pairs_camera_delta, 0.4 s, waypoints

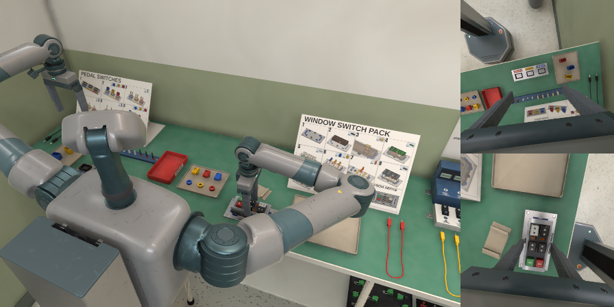R 76 189 1233, 7 77 63, -36 61 -71, 70. L -607 -162 1295, 3 77 64, -91 -25 34, 128. Base. Camera 992, -3 -77 -64

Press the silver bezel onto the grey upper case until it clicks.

R: position x=+3 y=-42 z=-38 rotation rx=-0.4 ry=+0.3 rz=-0.3 | L: position x=+0 y=+0 z=+0 rotation rx=+0.1 ry=+0.0 rz=+0.0 | base forward=+0 left=+0 turn_left=+0.0
